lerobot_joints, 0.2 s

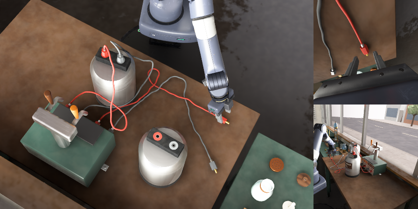R joints -29 47 81 17 37 -45, 531 302 54, 17 30 -94, -87 49 -1, 46. Torso joints 425. Camera 1224 89 1590, -41 -3 -91, -15 99 3
{"j1.pos": -28.5, "j2.pos": 46.5, "j3.pos": 81.0, "j4.pos": 17.4, "j5.pos": 36.6, "j6.pos": -45.1, "grip.pos": 42, "t1.pos": 425.3}

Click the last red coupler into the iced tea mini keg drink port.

{"j1.pos": -28.1, "j2.pos": 49.4, "j3.pos": 80.6, "j4.pos": 19.9, "j5.pos": 35.0, "j6.pos": -50.8, "grip.pos": 42, "t1.pos": 425.3}
